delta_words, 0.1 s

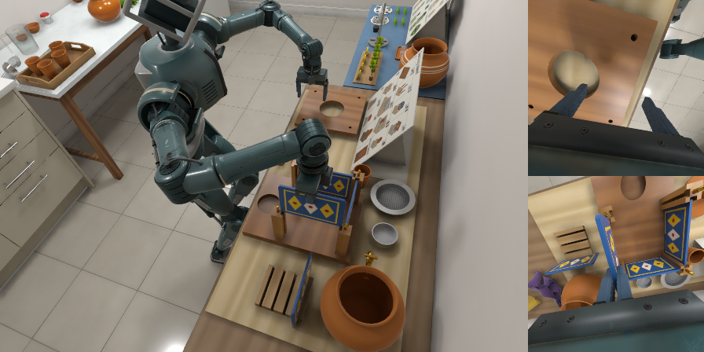R 54 685 478, 0 100 0, 35 0 94, 6. L 117 871 1116, 1 100 0, -94 1 34, 96. Base. Camera 955, -7 78 63, 100 9 0

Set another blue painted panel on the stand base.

R left 1 down 2 near 1 close 6 L right 0 B500500500
